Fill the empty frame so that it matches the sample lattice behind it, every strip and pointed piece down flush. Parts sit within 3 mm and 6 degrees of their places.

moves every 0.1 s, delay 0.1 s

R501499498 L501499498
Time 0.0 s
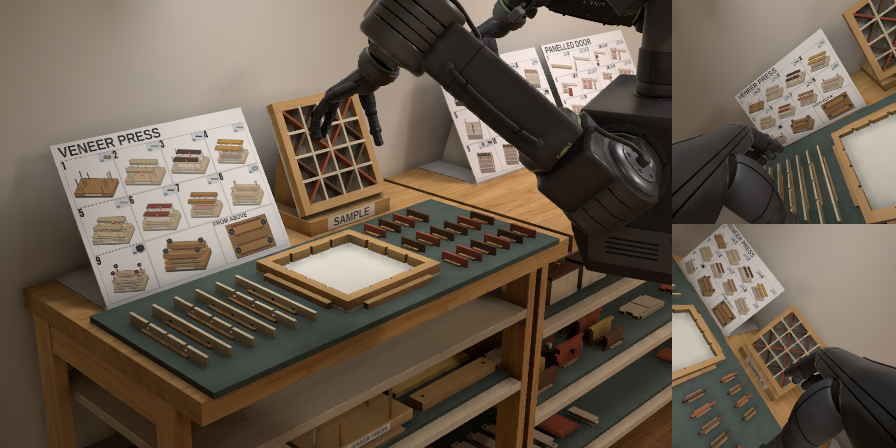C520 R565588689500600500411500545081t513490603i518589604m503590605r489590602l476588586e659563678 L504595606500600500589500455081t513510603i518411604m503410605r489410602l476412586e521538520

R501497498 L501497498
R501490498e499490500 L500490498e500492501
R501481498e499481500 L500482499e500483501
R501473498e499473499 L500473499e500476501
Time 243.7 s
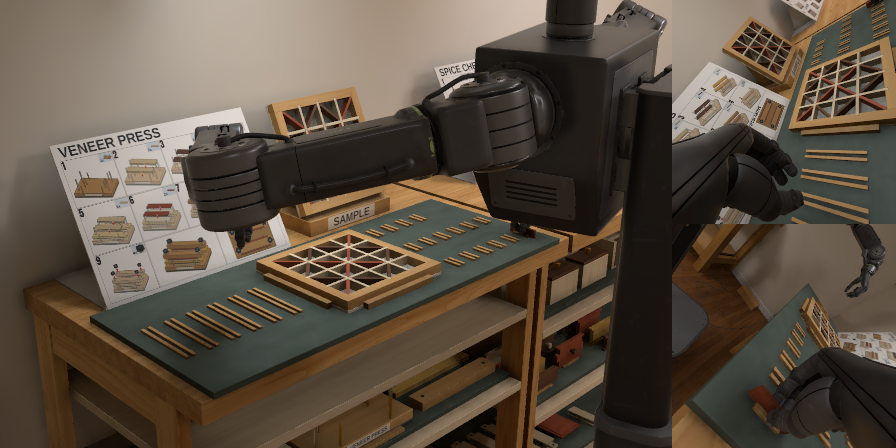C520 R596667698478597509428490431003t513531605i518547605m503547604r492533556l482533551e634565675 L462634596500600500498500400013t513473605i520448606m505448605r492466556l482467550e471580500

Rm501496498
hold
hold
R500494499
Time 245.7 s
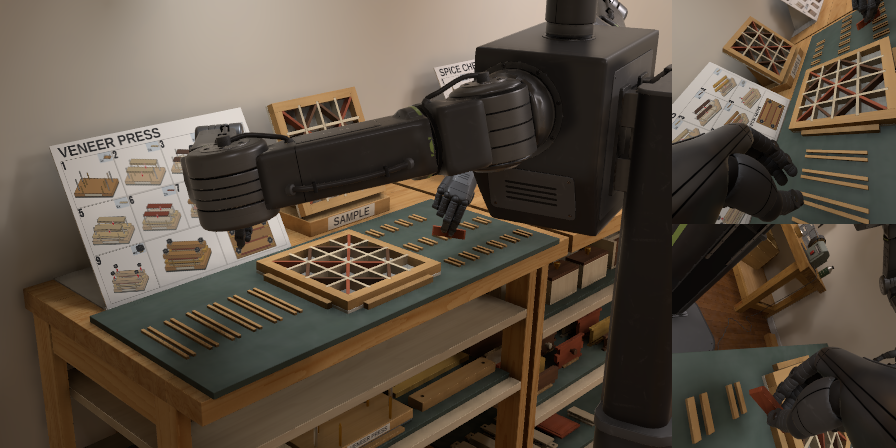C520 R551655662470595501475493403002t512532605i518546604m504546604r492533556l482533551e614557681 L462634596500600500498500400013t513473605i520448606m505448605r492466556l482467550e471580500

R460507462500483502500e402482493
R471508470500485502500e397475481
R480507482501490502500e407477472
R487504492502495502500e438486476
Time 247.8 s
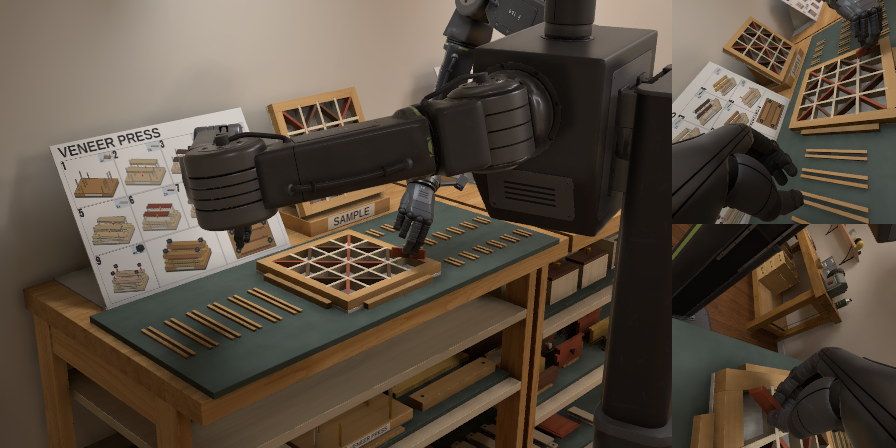C520 R533659647468594494500494400002t512532605i518546604m504546604r492533556l482533551e568548674 L461634596500600500498500400013t513473605i520448606m505448605r492466556l482467550e471579500

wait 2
R501499499 L501499499
Re498499498 Le499502501
R501498499e499500497 Le499505500
Re501500496 L501499499e499508500
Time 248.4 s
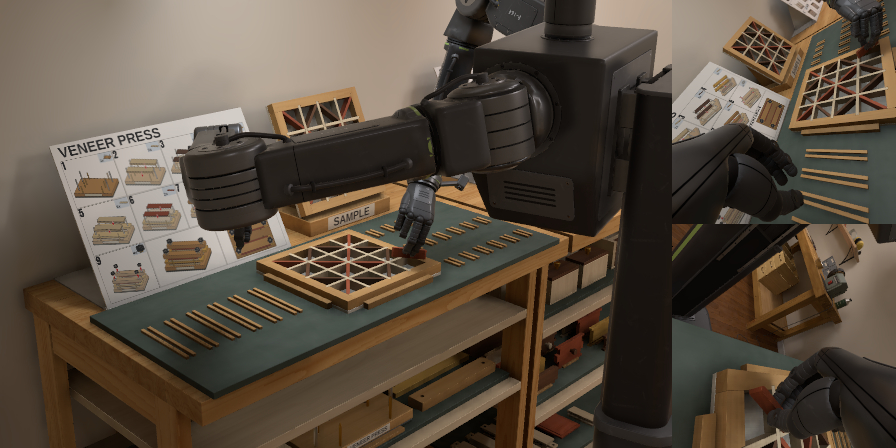C520 R533659648468594495500494400002t512532605i518546604m504546604r492533556l482533551e568548674 L461634596500600500498500400013t513473605i520448606m505448605r492466556l482467550e470579500

Re504501496 Le499510500
Re505503496 Le499512500
Re506503495 Le499514500
Re507504495 Le499515501
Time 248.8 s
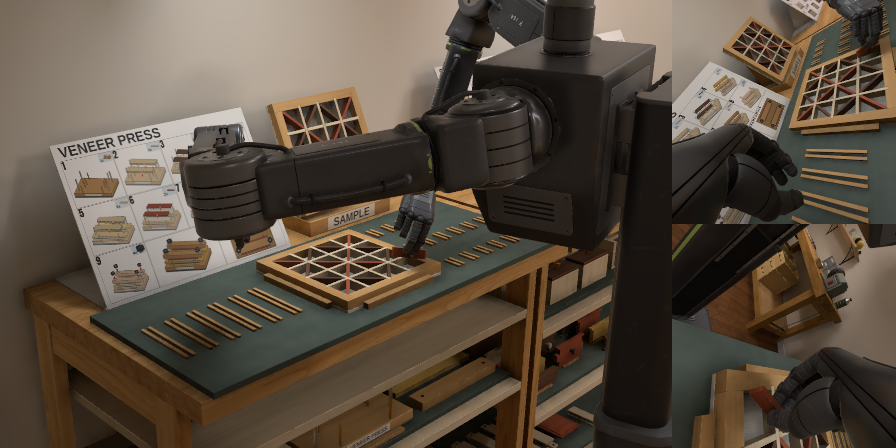C520 R533659647467594495500494400002t512532605i518546604m504546604r492533556l482533551e570548673 L461634596500600500498500400013t513473605i520448606m505448605r492466556l482467550e470583499

Re507505495 Le499514501
R500500500e507505495 Le499513501
Re505505495 Le499511501
L501500500
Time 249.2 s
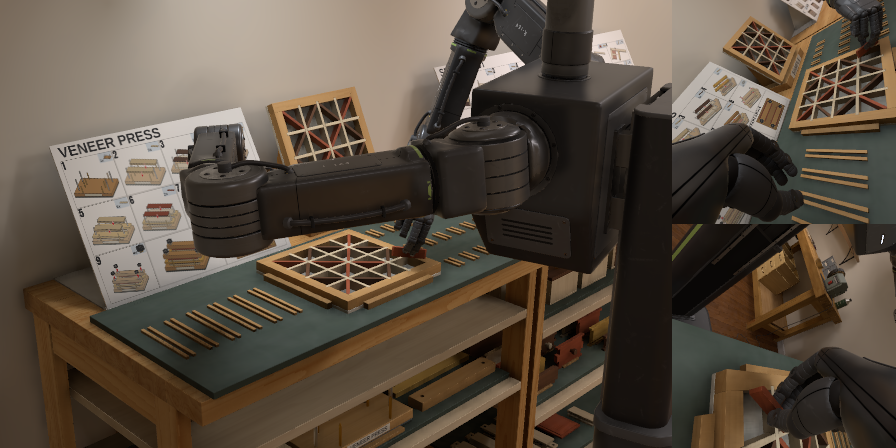C520 R533659647467594495500494400002t512532605i518546604m504546604r492533556l482533551e573550672 L461634596500600500498500400013t513473605i520448606m505448605r492466556l482467550e470587499

R501500499
hold
hold
hold
L501500499
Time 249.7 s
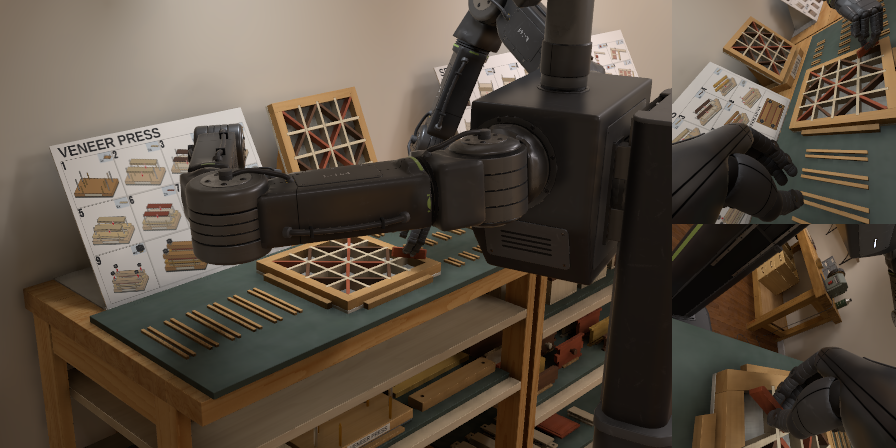C520 R533659647468594495500494400002t512532605i518546604m504546604r492533556l482533551e574550671 L461634596500600500498500400013t513473605i520448606m505448605r492466556l482467550e470589499

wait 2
R500501500501501500500e501502500
R500503500e503505502
R500504500e504507504
R500505500501500500500e504508505
R502505500e504508505
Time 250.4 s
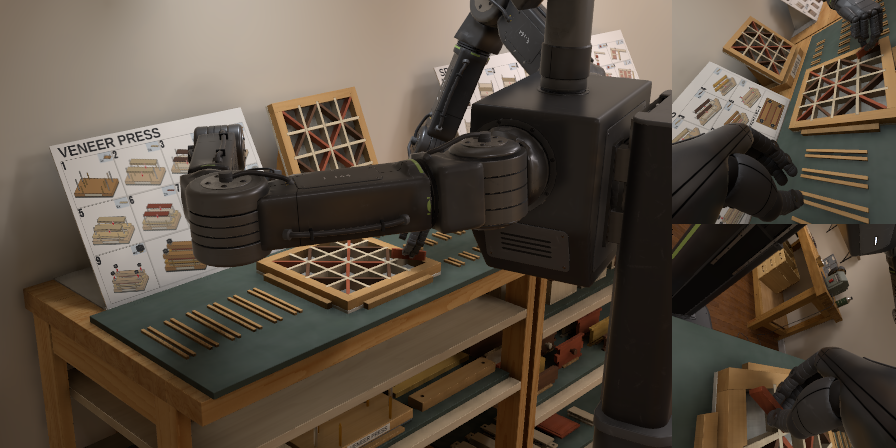C520 R533660648468595496499495400002t512532605i518546604m504546604r492533556l482533551e575551671 L461634596500600500498500400013t513473605i520448606m505448605r492466556l482467550e470589499

R503505499e504507505
R502503499e505507505
R502503499e504507505
R501504499500500498500e500507503
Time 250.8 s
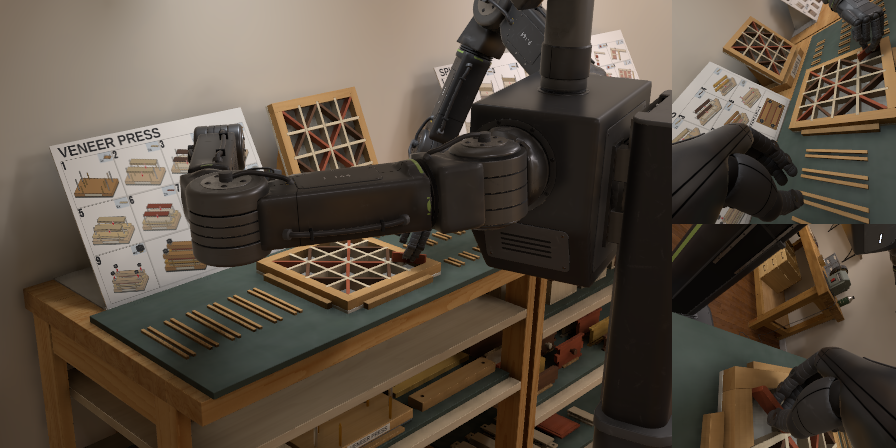C520 R533662648468595496499496400002t512532605i518546604m504546604r492533556l482533551e577554673 L461634596500600500498500400013t513473605i520448606m505448605r492466556l482467550e470589499

R500505499500500497500e495506501
R499506499500500495500e490506499
R499507499500500494500e487506498
R499507499500500494500e487506498
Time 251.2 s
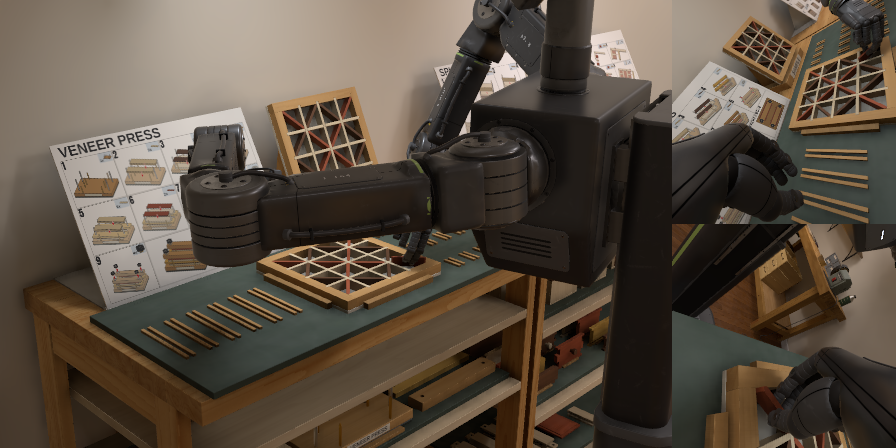C520 R533664647471596496499496400002t511532605i518546604m504546604r492533556l482533551e576556674 L461634596500600500498500400013t513473605i520448606m505448605r492466556l482467550e470589499

R499506500500500495500e490507499
R500503500
hold
hold
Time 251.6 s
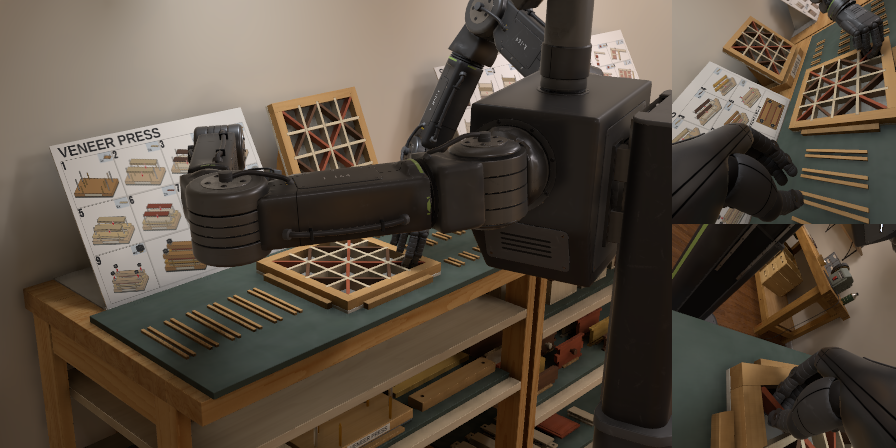C520 R533666647477597496499495400002t511532605i518546604m504546604r492533556l482533551e573557673 L461634596500600500498500400013t513473605i520448606m505448605r492466556l482467550e470589499

hold
R501500500t500502500i500499500m500498499
Rt501500500i500499500m500499500e502504502
R501500501t500499500i500501500m500501500
Rt500499500i500502500m500502500e506504504
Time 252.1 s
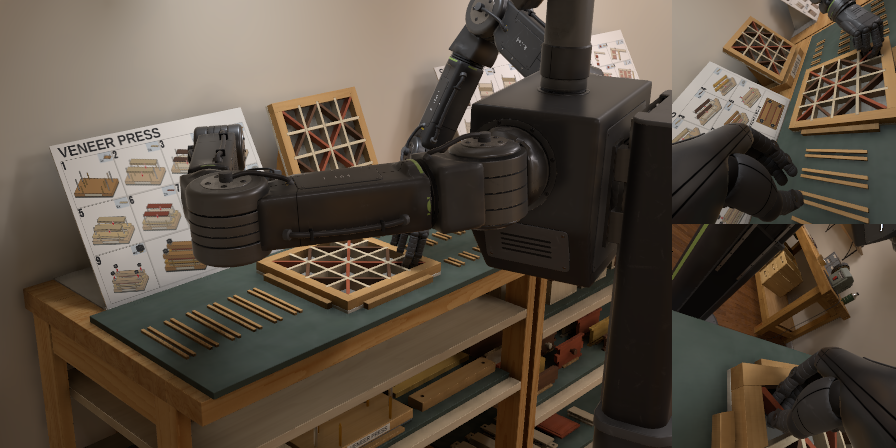C520 R533666647477597496499495400004t512531605i518547605m504547604r492533556l482533551e573557674 L461634596500600500498500400013t513473605i520448606m505448605r492466556l482467550e470589499

R500496501t500498500i500503500m500502500
R501491500t500497500m500502500e506497501
R501485500500501500500m500502500e511493501
R501480501500502499500i500501500m500501500e516491501
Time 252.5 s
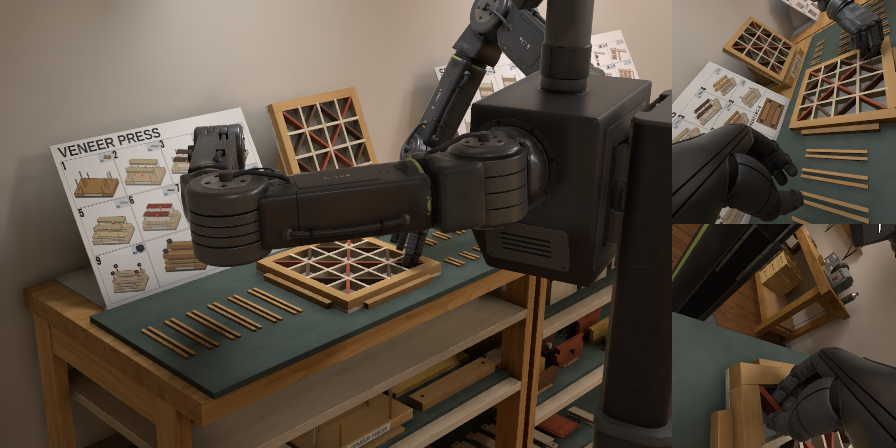C520 R533664648477597496499496400009t511528605i518550605m504549604r492533556l482533551e575557674 L461634596500600500498500400013t513473605i520448606m505448605r492466556l482467550e470589499

R501477505499506499500t501498499i501501500e521490502
R502475509499511498500m501501500e526490502
R503473515498516497500t501499500m501501501e529488501
R503472518498519496500i501501500
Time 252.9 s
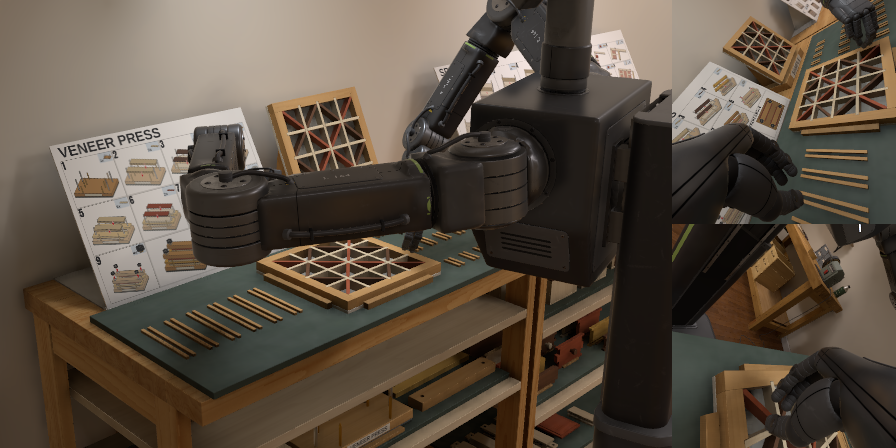C520 R533656650478598497490495401012t512527604i519551605m504551604r492533556l482533551e583554675 L461634596500600500498500400013t513473605i520448606m505448605r492466556l482467550e470589499

R503471521498521496500
R503471522499521496500
R503471522499522496500
R503471522498522496500
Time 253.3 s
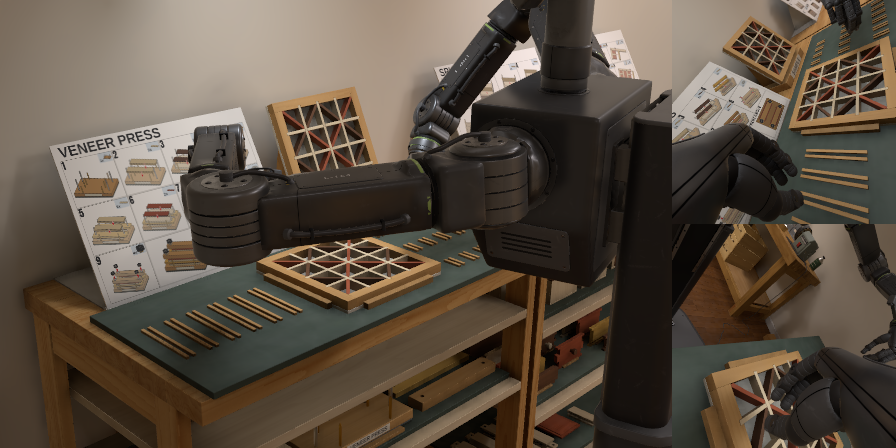C520 R534647658483598500465494406013t512526605i520552605m505551605r492533556l482533551e592548674 L461634596500600500498500400013t513473605i520448606m505448605r492466556l482467550e470589499

R503472522498522496500e519483490
R503475522498521496500e519487492
R504483522498521496500e514492494
R504491522499522496500e509495496
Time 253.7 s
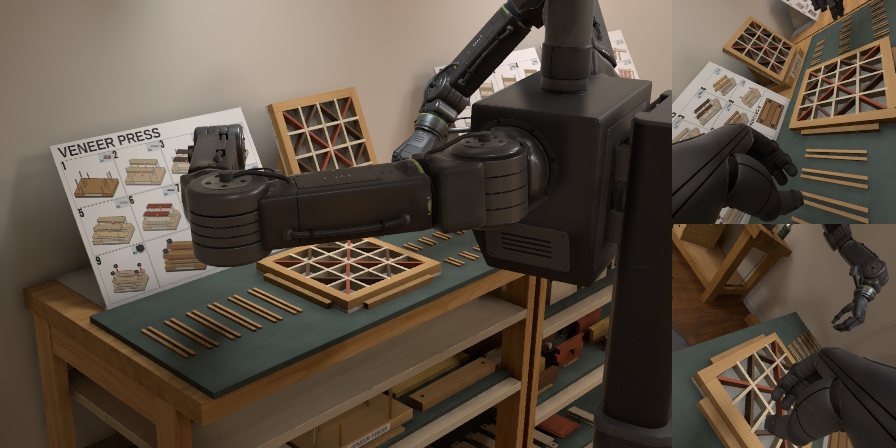C520 R535637666487599501442494419013t512526605i520552605m505551605r492533556l482533551e599542670 L461634596500600500498500400013t513473605i520448606m505448605r492466556l482467550e470590499

R503497522499522496500
R503499522499522495500
R503499522498522495500
R503499522498521496500
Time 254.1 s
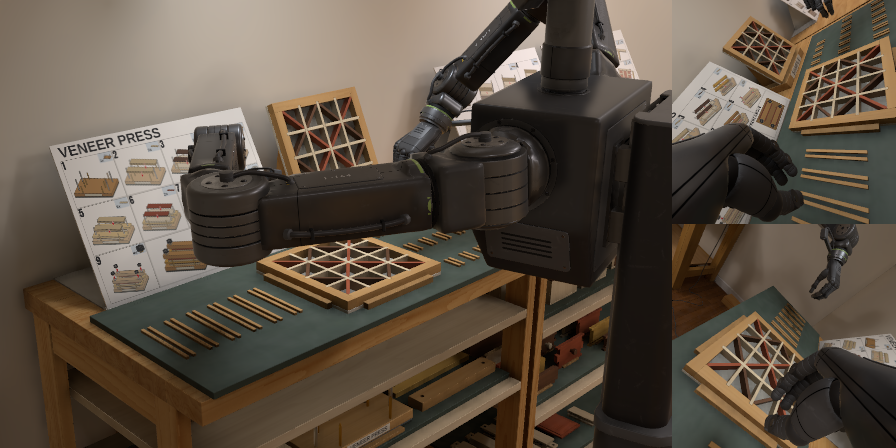C520 R536636674493600502423496437013t512526605i520552605m505551605r492533556l482533551e602540669 L461634596500600500498500400013t513473605i520448606m505448605r492466556l482467550e470590499

R503499520499521496500
R503499517499521496500
R502499512499518497500
R502499508499514498500
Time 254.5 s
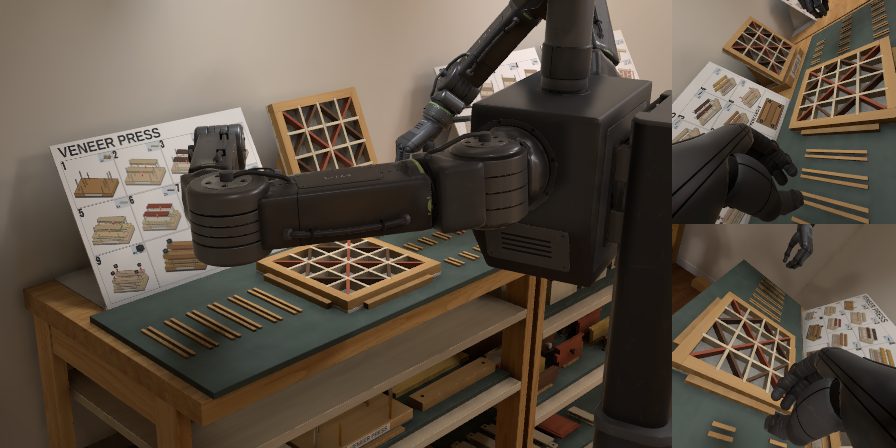C520 R537636681498600501409499458013t512526605i520552605m505551605r492533556l482533551e602538668 L461634596500600500498500400013t513473605i520448606m505448605r492466556l482467550e470589499

R501499504500509498500
hold
hold
hold
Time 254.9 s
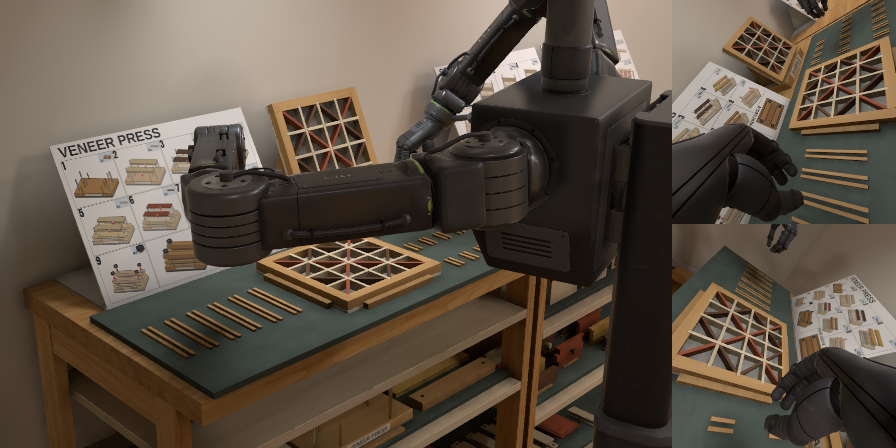C520 R538636683501600500405501468013t512526605i520552605m505551605r492533556l482533551e601537667 L461634596500600500498500400013t513473605i520448606m505448605r492466556l482467550e470589499

R504499499t500498500i500503501m500503500 L501499498t500502500i500498500m500498500
R508497500500501500500t500492500i500508501m500509500 L502498498500501500500t500508500i500493500m500493500
R515494501500503501500t500487499i500513500m500514500 L503496497500503500500t500513500i500487500m500487500
R521492501500504500500t500483500i500517500m500517500 L504494496500504500500t500517500i500484500m500483500
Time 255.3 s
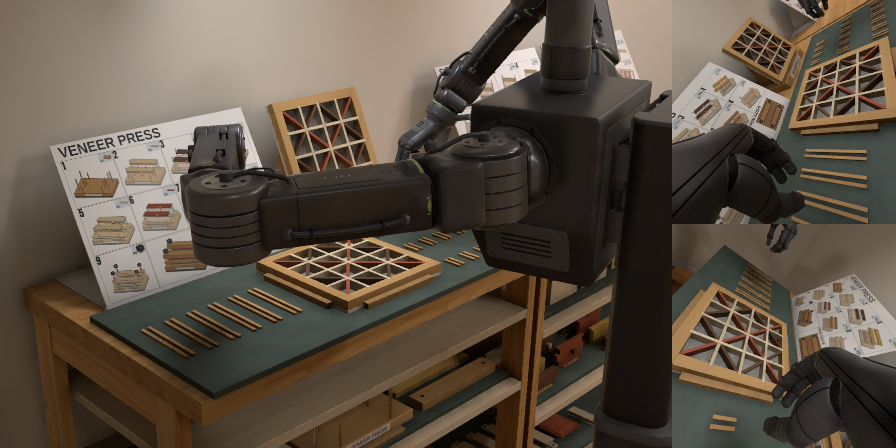C520 R539636683501600500405501469022t512522605i520557606m505557605r492533556l482533551e602537667 L462634596500600500497500400021t513477605i520444606m505444605r492466556l482467550e470589499

R525491501500505500500t500482500i500518500m500517500 L505493495500505500500t500518500i500482500m500482500
R526490502500505500500 L504492495500505500500
R526490502500505500500 L504492495500505500500
R527490502500505500500 L504493495500505500500
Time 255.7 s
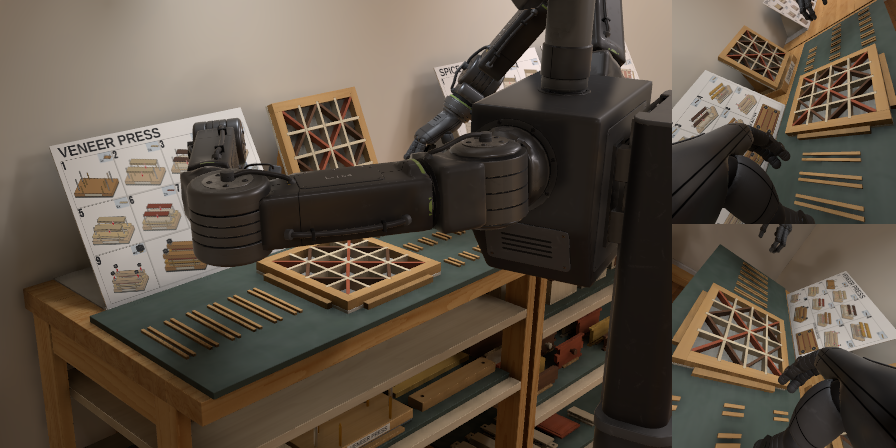C520 R547633684500600500403500475059t512504605i520576606m505575605r492533556l482533551e609534664 L463631594500600500491500400058t513496605i520425606m505425605r492466556l482467550e470589498

R527490502500505499500 L504493496500506500500
R527490502500505499500 L504493496500506500500
R526490502500505499500 L504493496500505500500
R524491502500505500500 L504494495500504500500
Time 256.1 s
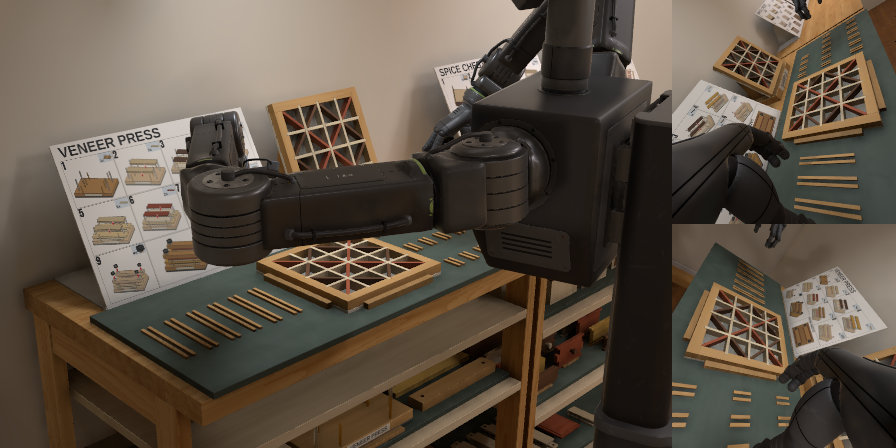C520 R556630685500600500402500481062t512502605i520577606m505576605r492533556l482533551e615531659 L464629593500600500485500401061t513497605i520424606m505424605r492466556l482467550e470588497

R518493501e514498492 L504495496500503500500
R512496500500502500500e512500496 L503496497500502500500
R506498500e506501499
R503499500e502500500 L500499499500501500500
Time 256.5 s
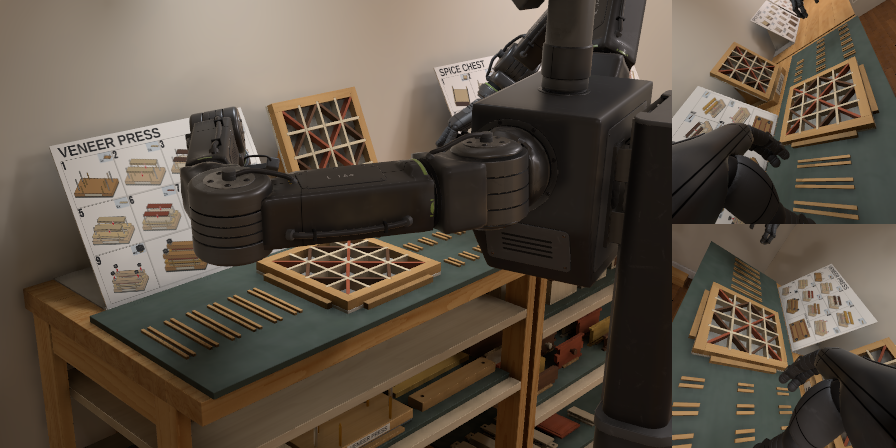C520 R562627685500600500401500484062t512502605i520577606m505576605r492533556l482533551e621530656 L465627592500600500481500402061t513497605i520424606m505424605r492466556l482467550e470588497

Re499500500
hold
hold
hold
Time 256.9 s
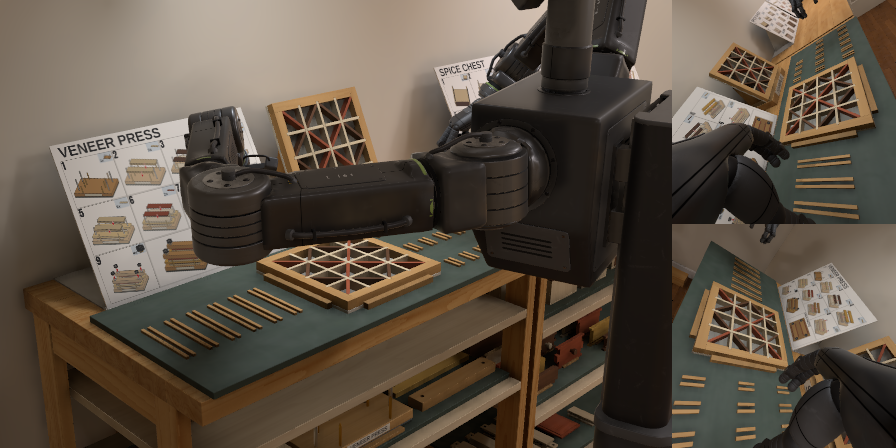C520 R562627686500600500401500485062t512502605i520577606m505576605r492533556l482533551e621530656 L465628592500600500481500402061t513497605i520424606m505424605r492466556l482467550e470588497

hold
hold
hold
hold
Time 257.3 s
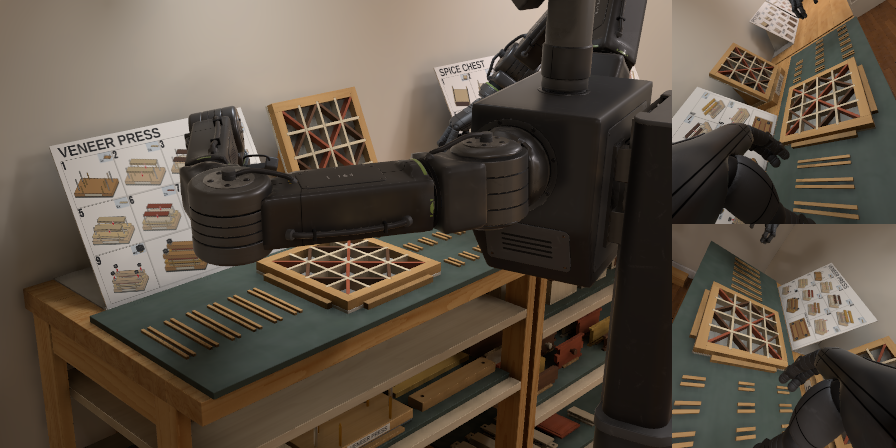C520 R562627686500600500401500485062t512502605i520577606m505576605r492533556l482533551e621530656 L465628592500600500481500402061t513497605i520424606m505424605r492466556l482467550e470588497

hold
hold
hold
hold
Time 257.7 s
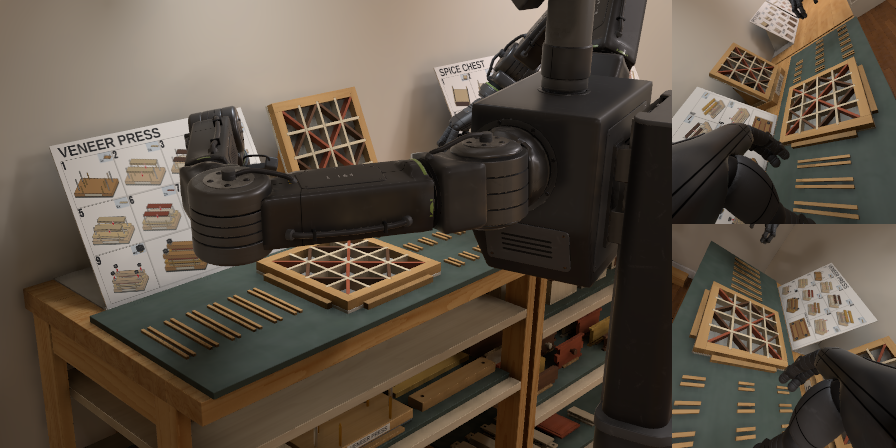C520 R562627686500600500401500485062t512502605i520577606m505576605r492533556l482533551e621530656 L465628592500600500481500402061t513497605i520424606m505424605r492466556l482467550e470588497

done
